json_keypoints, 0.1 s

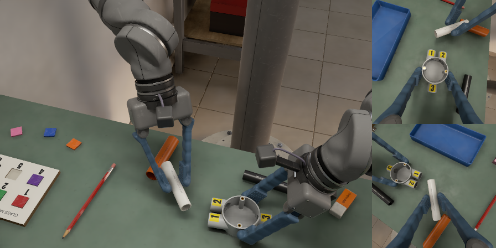R 708 -35 48, 32 29 -90, 67 -74 0, 18. L 718 111 29, 8 -50 -86, -99 -16 0, 62. Camera 1096 133 634, -65 -24 -72, -35 94 0
{"right": {"points": [669.0, -69.3, 156.4, 694.8, -20.5, 48.1, 720.5, -49.2, 48.2]}, "left": {"points": [708.7, 170.1, 132.6, 677.9, 104.0, 28.9, 758.9, 117.3, 28.8]}}

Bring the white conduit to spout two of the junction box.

{"right": {"points": [670.8, -71.8, 152.4, 692.9, -24.0, 44.1, 709.2, -35.6, 44.2]}, "left": {"points": [707.9, 175.2, 132.6, 678.0, 111.6, 28.9, 749.8, 119.0, 28.8]}}
